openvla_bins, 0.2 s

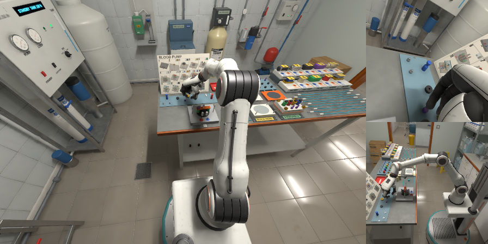R 48 -184 934, 1 65 76, -85 -40 35, 10, tips 24 44 154, 25 89 157, 8 61 105, -14 57 94, -30 55 85. Base. Camera 671, 0 -64 -77

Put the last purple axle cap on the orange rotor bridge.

116 114 153 127 133 133 19 128 128 128 128 128 128 128 128 128 128 128 128 128 128 128 128 128 128
